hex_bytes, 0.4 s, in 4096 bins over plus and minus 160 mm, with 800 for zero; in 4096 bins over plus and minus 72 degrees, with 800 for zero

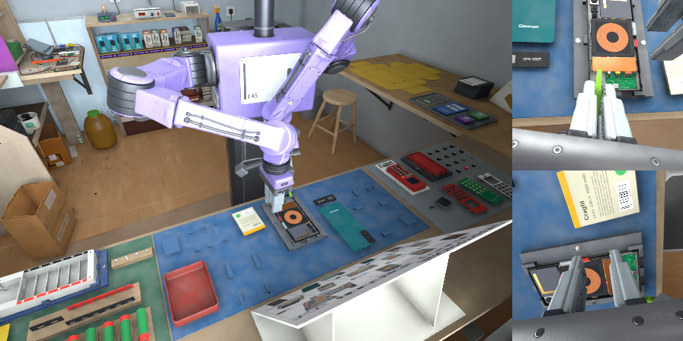R 48 550 545, 0 100 0, -40 0 92, 30. L 95 557 644, 15 75 -64, -97 0 -23, 10. Base. Camera 618, 0 62 78, 100 0 0

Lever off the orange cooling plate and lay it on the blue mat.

79C81A80A800800800AF27D980481A800800800FFF800800800
